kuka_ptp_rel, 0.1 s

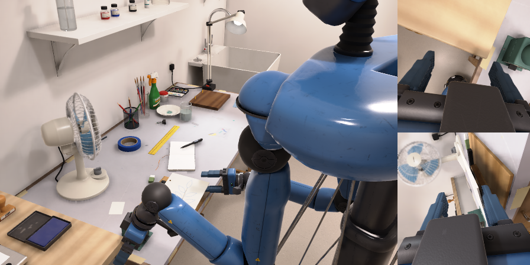R joints -9 -16 101 83 -28 6, 497 -39 825, 78 61 -14, -14 -5 -99, 59. L joints 34 -9 139 0 -105 -1, 364 410 896, 36 24 -90, 56 -83 0, 94. Torso joints 619. Base. Camera -269 759 1660, 62 -61 -48, -69 -72 2

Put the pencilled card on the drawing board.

R: PTP_REL {A1 -0.14, A2 0.02, A3 0.71, A4 -3.48, A5 -0.17, A6 3.36}
R: GRIP(42.2)
